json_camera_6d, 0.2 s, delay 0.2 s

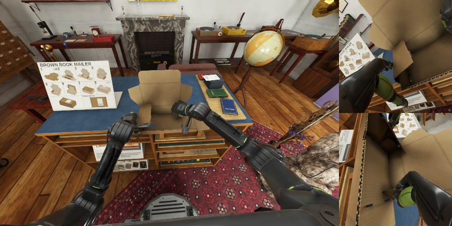R 51 7 691, 7 26 96, -85 -49 19, 0, tips 10 43 121, 16 53 126, 6 45 63, -10 43 56, -22 42 51. L -176 73 606, -5 52 86, 20 84 -50, 96, tips 16 12 123, 20 -106 124, 4 -106 125, -13 -107 122, -28 -104 103. Base. Head -4 47. Camera 1393, 0 -68 -73
{"right": {"position": [0.051, 0.007, 0.691], "rotation": [-0.519, 0.833, -0.193, -0.852, -0.486, 0.194], "gripper": 0.000, "thumb": [0.010, 0.043, 0.121], "index": [0.016, 0.053, 0.126], "middle": [0.006, 0.045, 0.063], "ring": [-0.010, 0.043, 0.056], "little": [-0.022, 0.042, 0.051]}, "left": {"position": [-0.176, 0.073, 0.606], "rotation": [0.978, -0.149, 0.144, 0.201, 0.844, -0.497], "gripper": 0.096, "thumb": [0.016, 0.012, 0.123], "index": [0.020, -0.106, 0.124], "middle": [0.004, -0.106, 0.125], "ring": [-0.013, -0.107, 0.122], "little": [-0.028, -0.104, 0.103]}, "base": [0.000, 0.000, 0.000], "head": [-0.069, 0.819]}

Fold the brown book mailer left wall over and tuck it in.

{"right": {"position": [0.052, 0.019, 0.702], "rotation": [-0.510, 0.834, -0.210, -0.856, -0.470, 0.216], "gripper": 0.000, "thumb": [0.020, 0.074, 0.103], "index": [0.025, 0.012, 0.099], "middle": [0.006, 0.045, 0.062], "ring": [-0.011, 0.043, 0.056], "little": [-0.021, 0.041, 0.052]}, "left": {"position": [-0.152, 0.055, 0.608], "rotation": [0.984, -0.124, 0.125, 0.169, 0.864, -0.474], "gripper": 0.096, "thumb": [0.016, 0.012, 0.123], "index": [0.022, -0.106, 0.124], "middle": [0.004, -0.106, 0.125], "ring": [-0.013, -0.106, 0.122], "little": [-0.028, -0.104, 0.103]}, "base": [0.000, 0.000, 0.000], "head": [-0.068, 0.819]}
